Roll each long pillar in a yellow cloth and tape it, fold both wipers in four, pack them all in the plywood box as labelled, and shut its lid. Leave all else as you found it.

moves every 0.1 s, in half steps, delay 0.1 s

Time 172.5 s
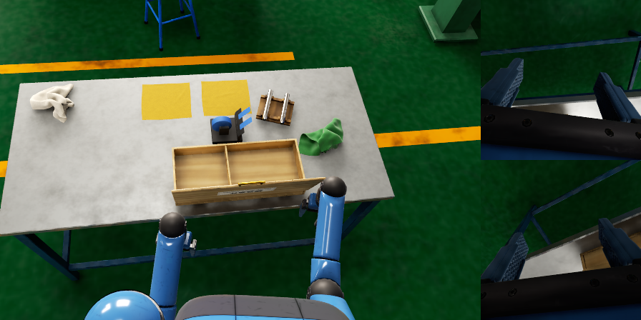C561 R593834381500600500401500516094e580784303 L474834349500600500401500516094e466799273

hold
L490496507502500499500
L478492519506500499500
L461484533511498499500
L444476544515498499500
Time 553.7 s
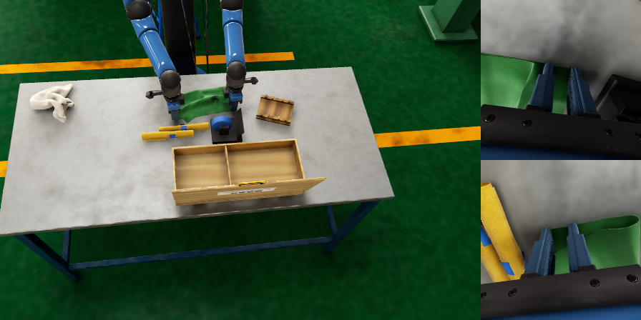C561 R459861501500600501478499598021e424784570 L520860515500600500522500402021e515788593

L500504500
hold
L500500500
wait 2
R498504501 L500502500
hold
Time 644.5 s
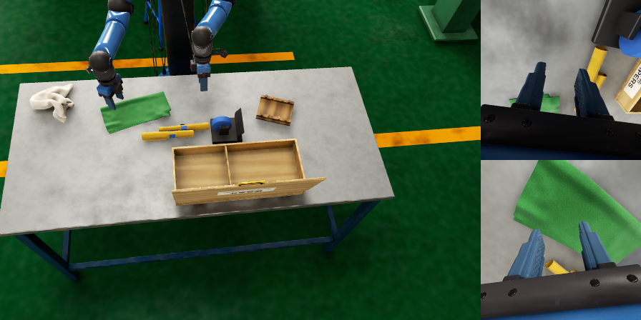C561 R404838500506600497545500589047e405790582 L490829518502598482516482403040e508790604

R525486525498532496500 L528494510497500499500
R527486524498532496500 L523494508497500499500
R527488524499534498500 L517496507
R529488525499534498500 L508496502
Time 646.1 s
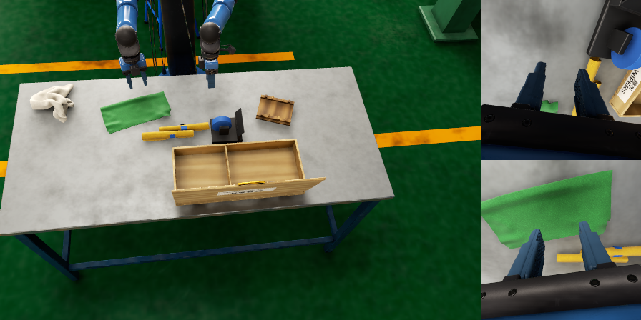C561 R423831516505599487594500534047e407792600 L496828520503598480516480403040e509791607

R494530485504498503500
R491536480506498503520
R489540479508500502500
R489542479505500502507
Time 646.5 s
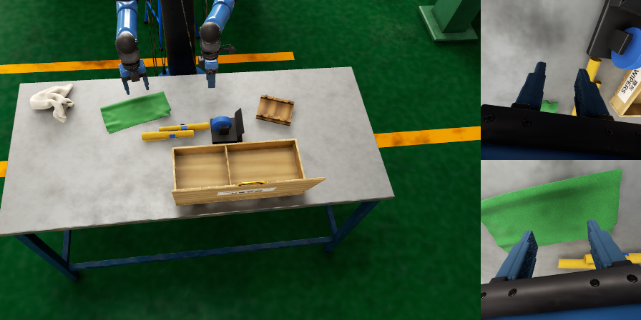C561 R421839512503600491594500535070e408792595 L496828520503598480516480403040e510791607

R491542480505498502500
R491540480505498502500
R491540480506500503500
R491542480506500503503
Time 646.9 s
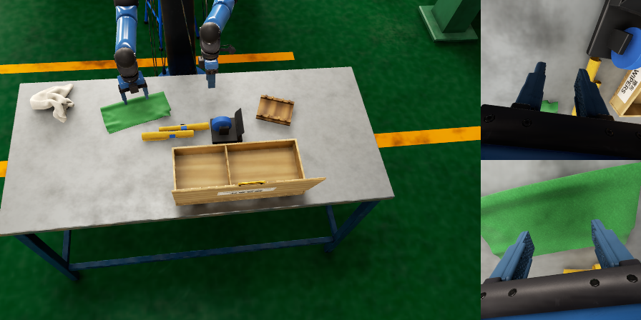C561 R419848508502600496593499536077e408791588 L496828520503598480516480403040e510791607

R492544481504500503500
R495542487504500503500
R498534492503500501500
R499524498
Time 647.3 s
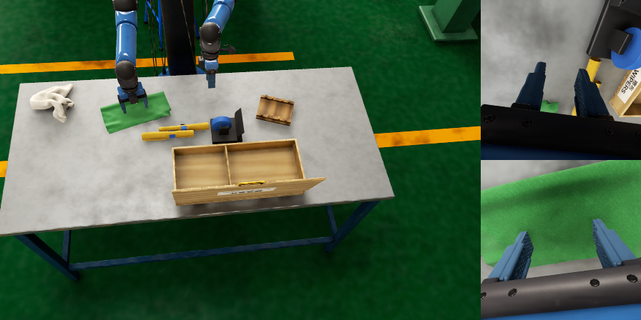C561 R418858504500600500593500536080e409790583 L496828520503598480516480403040e510791607

R500512500
hold
hold
hold
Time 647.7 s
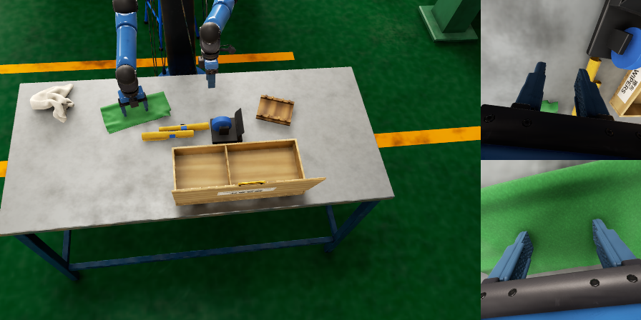C561 R418860504500600500593500536080e409790583 L496828520503598480516480403040e509791607

R500502500
R500504500
R500504500
R500502500
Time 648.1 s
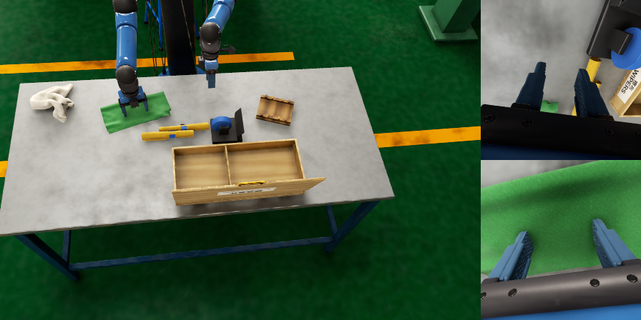C561 R418861504500600500593500536080e409790582 L496828520503598480516480403040e509791607

R501502502
hold
R500502504500496500500
R502504508500492500500
R505504513500486500500
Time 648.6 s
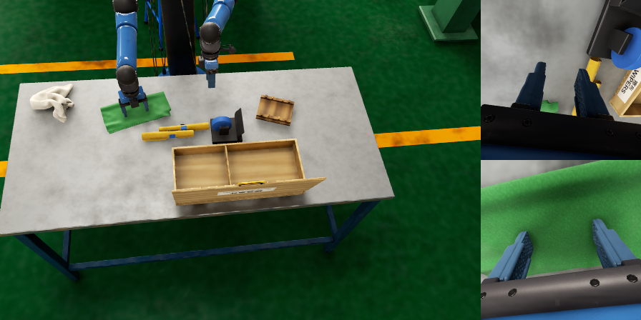C561 R418861504500600500593500537080e409790583 L496828520503598480516480403040e509791607

R507504517502482499500
R506504519502478499500
R507504521500476500500
R507504521500476500500
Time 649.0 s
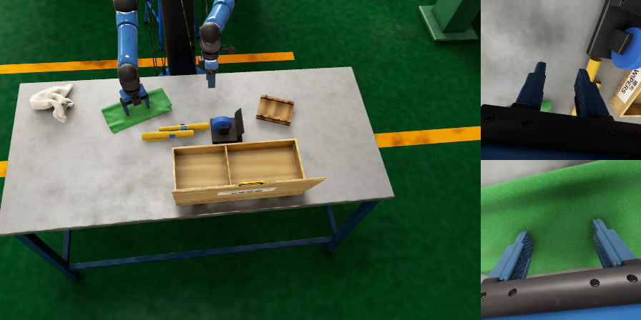C561 R419861508500600500586500550080e409791587 L496828520503598480516480403040e509791607

R506504519500476500500
R506504519502474499500
R507504521502474499500
R506504519500476500500
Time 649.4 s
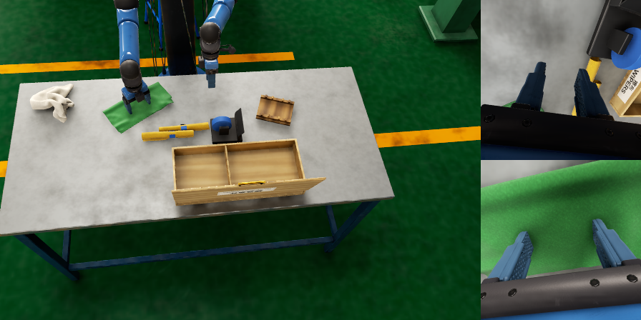C561 R421861511500600500576500565080e409791590 L496828520503598480516480403040e510791607

R506504519500476500500
R507504517500474500500
R507504517502474499500
R505504518502476499500
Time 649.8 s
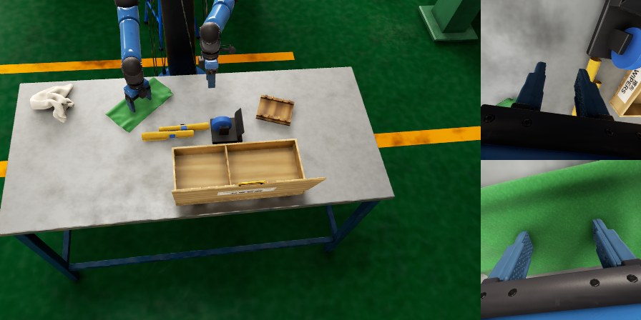C561 R422861515500600500562500578080e408792594 L496828520503598480516480403040e510791607

R505504518500476500500
R504504516500474500500
R504504516501474502500
R504504516501476502500
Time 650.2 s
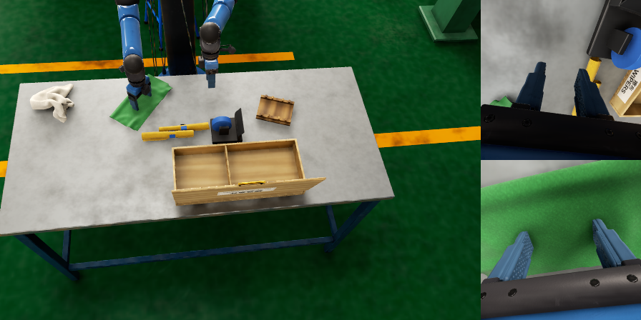C561 R423861518500600500547500589080e408792596 L496828520503598480516480403040e510791607

R505504513502476499500
R505504513502476499500
R503504514500474500500
R502504512500474500500
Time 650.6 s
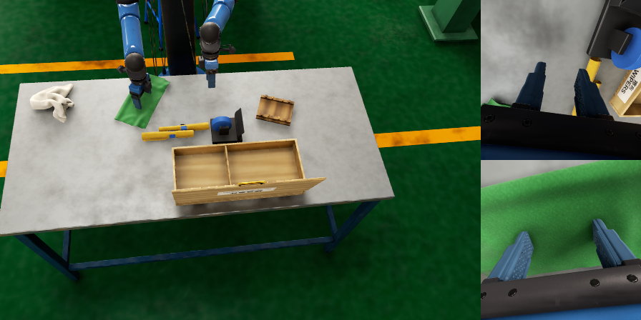C561 R424861521500600500530500595080e408792599 L496828520503598480516480403040e509791607

R504504512500476500500
R503504510500476500500
R503502510500474500500
R502502508500474500500
